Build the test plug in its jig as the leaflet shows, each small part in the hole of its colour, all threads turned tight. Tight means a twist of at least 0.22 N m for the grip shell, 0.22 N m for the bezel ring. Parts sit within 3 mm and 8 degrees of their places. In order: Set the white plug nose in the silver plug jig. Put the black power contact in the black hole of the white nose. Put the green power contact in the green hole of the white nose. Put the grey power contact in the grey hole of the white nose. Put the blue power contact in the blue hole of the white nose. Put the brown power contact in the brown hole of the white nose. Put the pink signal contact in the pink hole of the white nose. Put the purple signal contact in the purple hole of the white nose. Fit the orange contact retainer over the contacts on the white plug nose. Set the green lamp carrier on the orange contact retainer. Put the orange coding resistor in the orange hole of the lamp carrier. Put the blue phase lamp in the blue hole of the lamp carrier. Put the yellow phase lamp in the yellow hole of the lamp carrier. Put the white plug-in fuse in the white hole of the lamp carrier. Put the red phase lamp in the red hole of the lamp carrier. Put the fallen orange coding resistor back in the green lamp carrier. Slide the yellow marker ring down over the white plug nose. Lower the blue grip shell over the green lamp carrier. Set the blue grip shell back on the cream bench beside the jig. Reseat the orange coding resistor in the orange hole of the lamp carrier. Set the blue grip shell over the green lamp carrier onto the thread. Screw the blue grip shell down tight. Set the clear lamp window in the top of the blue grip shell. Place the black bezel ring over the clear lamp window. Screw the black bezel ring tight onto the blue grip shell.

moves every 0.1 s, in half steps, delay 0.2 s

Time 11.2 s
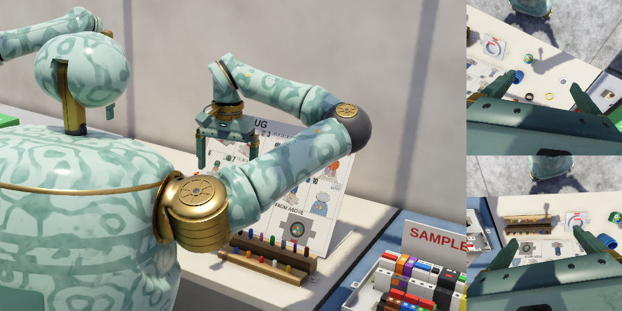C521 R499630550500600501407500536110e552587503 L413614597500600500407500537110e347578573

hold
R509504499500508500500 L491508508
R525510499500522500500 L477522520
R535514502500532500500 L462538534
R539516502500536500500 L448550547
R539516502500538500500 L442556553
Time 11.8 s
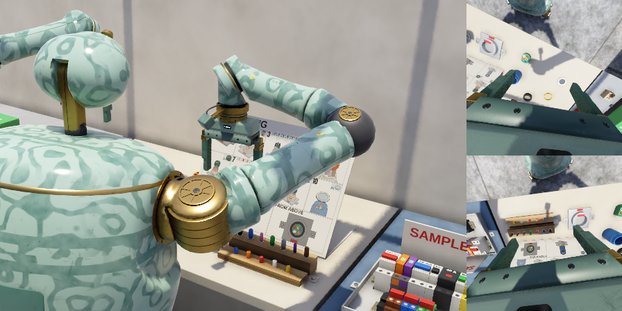C521 R503632551500600501413499549110e555589501 L408619602500600499407500537110e343583574

R540516500500538500500 L442558553
R542518500500536500500 L442558553
R541518502500536500500 L442558553
R541516502498536499500 L440558553
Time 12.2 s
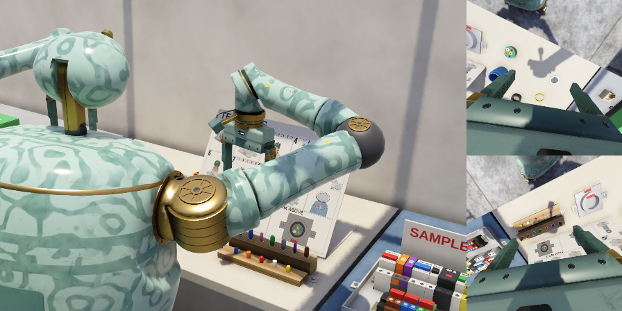C521 R513636551500600501431499572110e558593496 L395632614500600499407501537110e337593574

R540516500499536498500 L442558553
R538516499501536498500 L442558553
R534514500500532500500 L444556552
R525510501500522500500 L442556553501500502500
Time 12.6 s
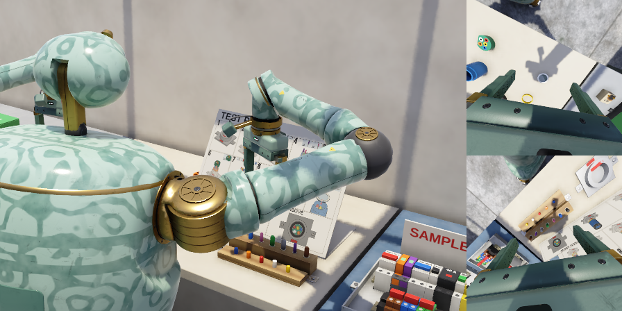C521 R521640551500600500453500588110e561596491 L382645626501600499407501537110e333602573

R510504501 L442556553
L453546544
L468532530
L482516518
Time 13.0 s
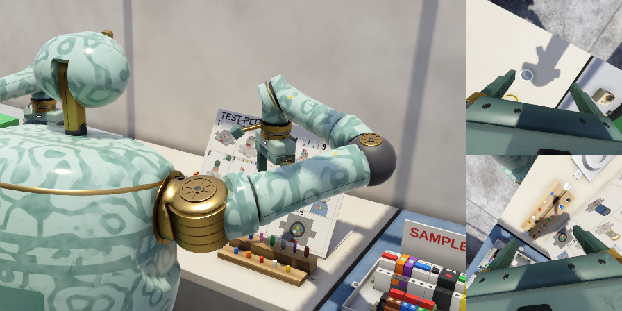C521 R525641552500600500462500593110e562597490 L370657637500600499407500537110e334608575

hold
L502500501
hold
hold
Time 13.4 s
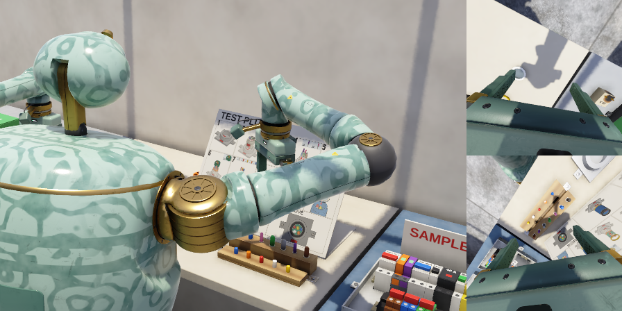C521 R525641552500600500462500593110e561597490 L368660640500600500407500537110e335609575

hold
hold
L501496498
hold
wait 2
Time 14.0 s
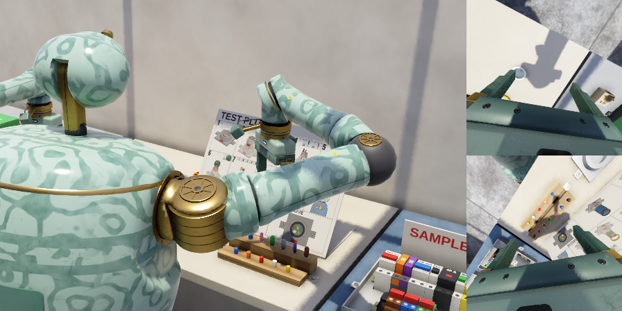C521 R525641552500600500462500593110e561597490 L368659640500600500407500537110e335609575

B501502498
B504506493
B508512485
B511518478
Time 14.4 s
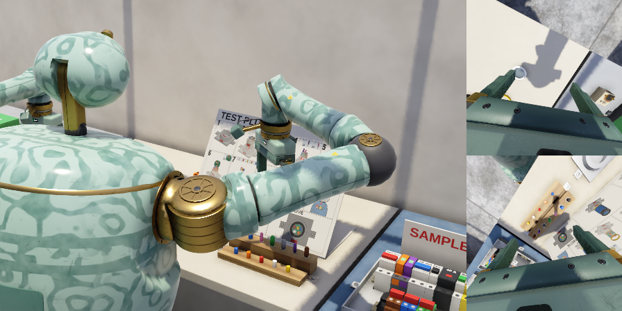C521 R525641551500600500463500593110e561597490 L369659641500600500408500538110e335609577

B515523472
B518528466
B521531461
B523534458
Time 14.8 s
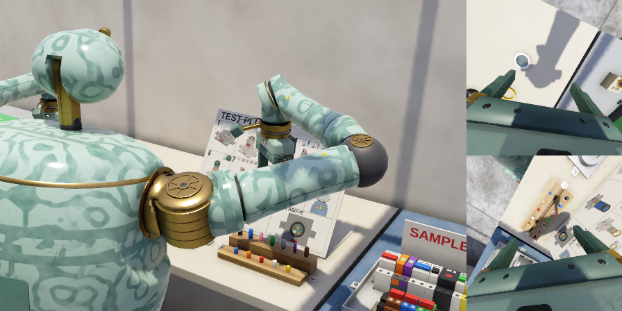C521 R525641553500600500471500596110e556597488 L377659655500600500411500546110e338609594

B524535457
B524537455
B524536455
B524535456
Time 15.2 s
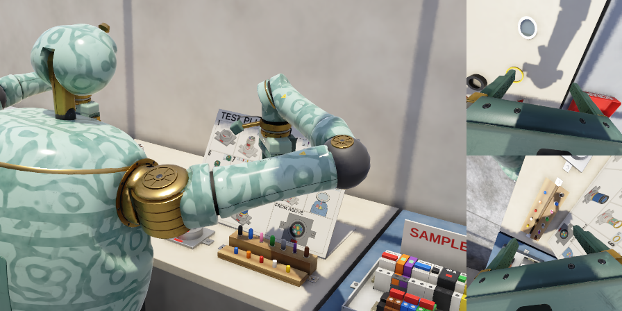C521 R525641554500600500484500599110e547597486 L393659676500600500418500557110e345609620

B523534458
B520531461
B518527466
R499498496 B515523473
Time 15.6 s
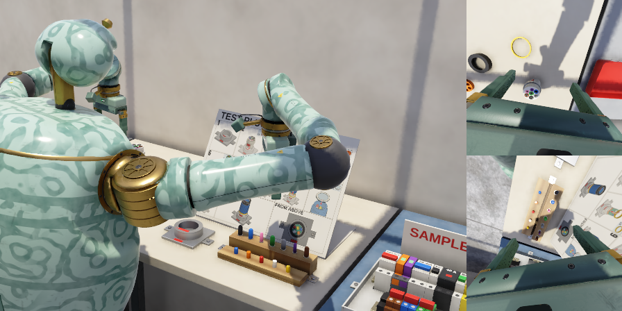C521 R526641556500600500497500600110e538597485 L410660693500600500426500568110e356609645

B511518478
B507512485
B504506493
hold
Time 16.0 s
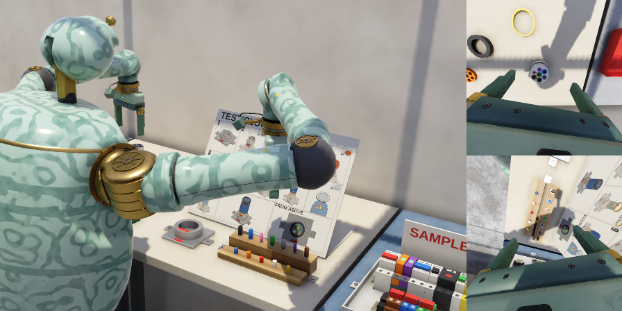C521 R526641557500600500504500600110e534597485 L420660702500600500431500572110e363609657

hold
hold
hold
L502500499500500500467
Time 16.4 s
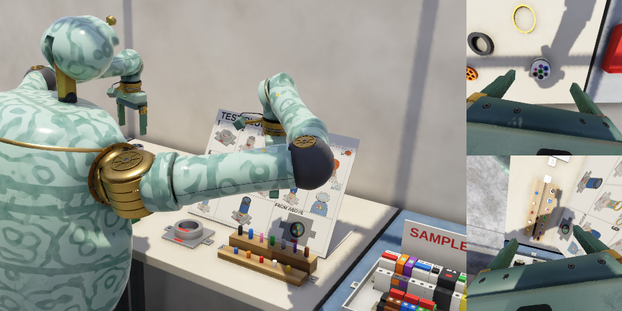C521 R526641556500600500504500600110e534597485 L421659702500600500431500573110e363609657

L512510493500502500500
L522520488500504500500
L522530490
L514536494501502498500
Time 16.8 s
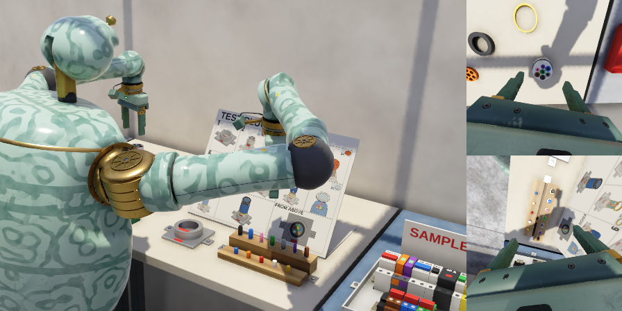C521 R526641556500600500504500600110e534597485 L423662701500600500432500574077e365610658

L505536497
L501526498
L501514498
hold
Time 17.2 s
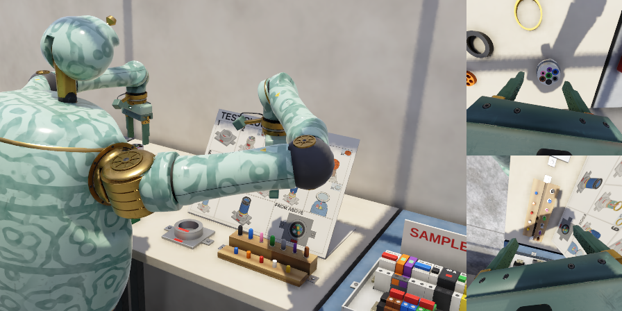C521 R526641557500600500504500600110e534597485 L425669700500600500433500574077e366613658

hold
L498498499
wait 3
L490514505
L483528509
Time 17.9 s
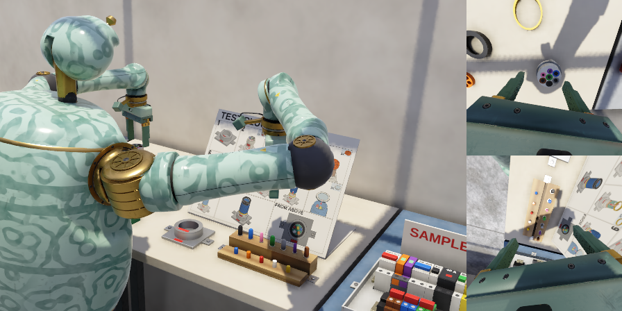C521 R526641557500600500504500600110e534597485 L425670700500600500433500574077e365613658

L486532506
L495528503
L498516499
hold
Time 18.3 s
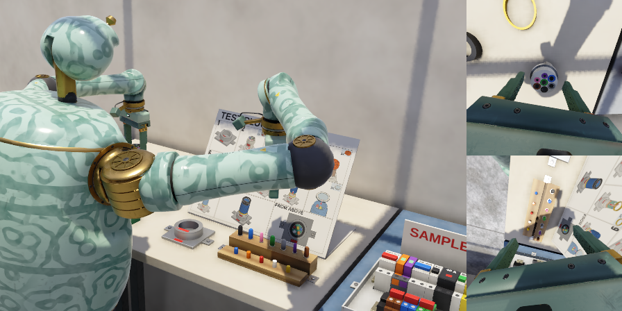C521 R526641557500600500504500600110e534597485 L423676701500600500433500574077e365616658

hold
L500498500500500500467
hold
hold
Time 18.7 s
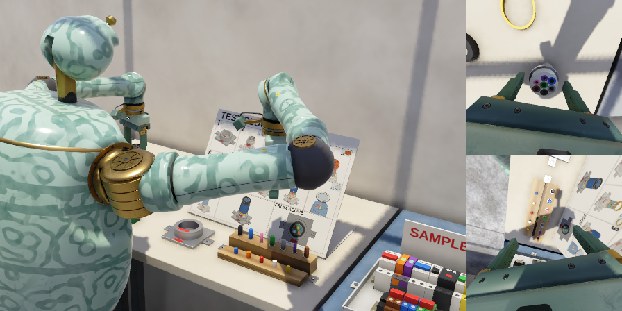C521 R526641557500600500504500600110e534597485 L423677701500600500433500574062e365616658

hold
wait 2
L499488498500500500490
L500476494
L510458474500502500500
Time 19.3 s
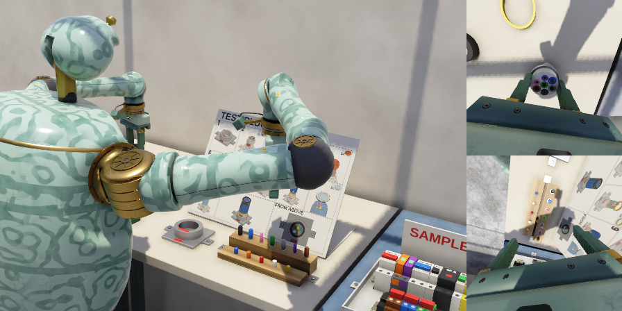C521 R526641557500600500504500600110e534597485 L423676701500600500433500574050e364616658

L522448450500506500500
L531458426500510500500
L540476410500512500500
L543484402500512500500
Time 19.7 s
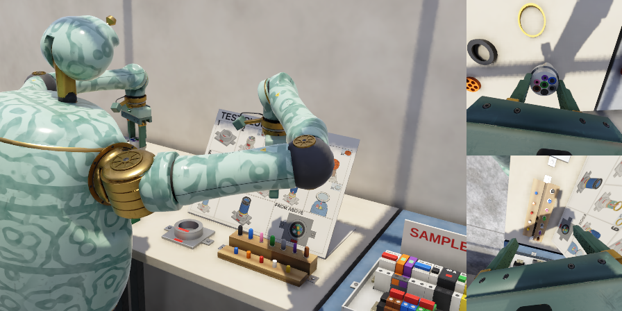C521 R526641557500600500504500600110e534597485 L427667691500600500436500577050e362612657

L543484400498512499500
L543484402498512499500
L543486400498512499500
L543486400498512501500e535480502
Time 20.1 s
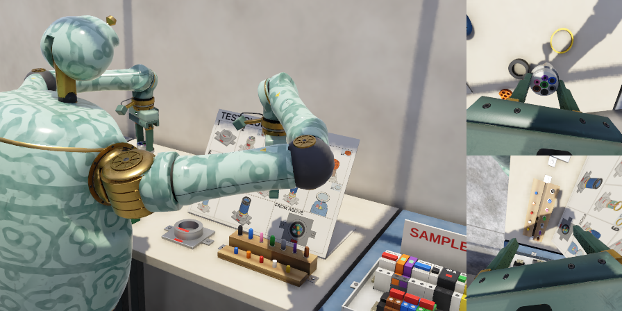C521 R526641557500600500504500600110e534597485 L437664670500600501443500582050e364610658

L543484402498512499500
L543484402500512500500
L541484400500512500500
L541484402498512499500
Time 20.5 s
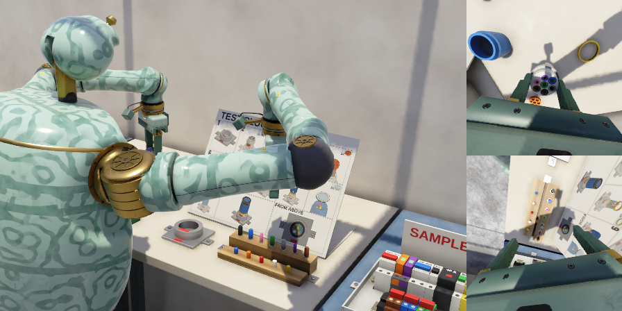C521 R526641557500600500504500600110e534597485 L446661648500600501451499587050e374606658

L543486402498512499500
L542486404498512499500
L540484403498512499500
L541484402500514500500
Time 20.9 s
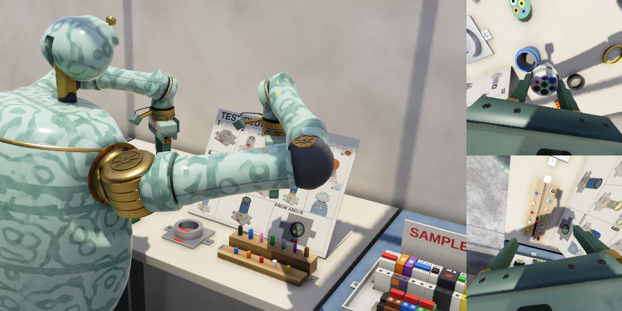C521 R526641557500600500504500600110e534597485 L455658627500600500459500591050e388602656

L541488402501514498500
L541492402499512498500
L542496404498512499500e582496458
L543500402498512499500e584502451
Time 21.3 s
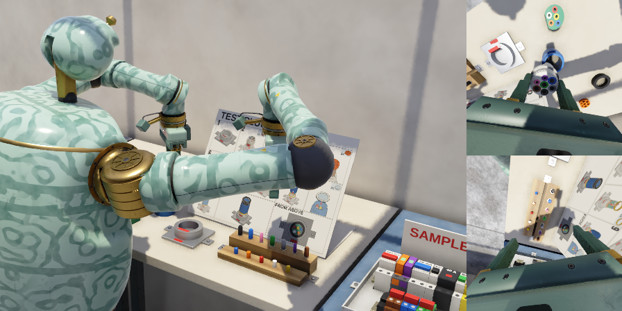C521 R526641556500600500504500600110e534597485 L464656605500600501469499595050e406598650

L540506403499512498500
L536510417501510498500
L529514432500508500500
L518526455
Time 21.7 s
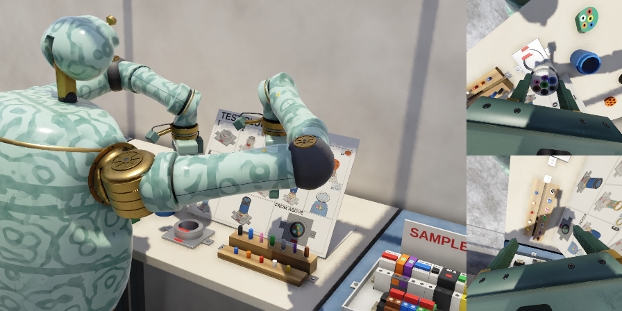C521 R526641556500600500504500600110e534597485 L473657585500600501477499597050e424597638

L509534478498502499500
L504534495
L500530500
L498518499
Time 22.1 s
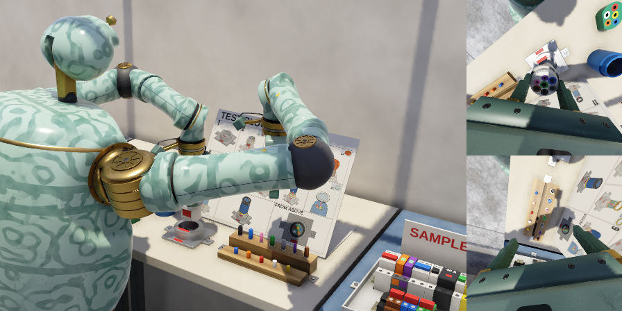C521 R526641557500600500504500600110e534597485 L476664578499600500479500598050e429602634

hold
hold
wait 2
L497502503
L491508508500498500500
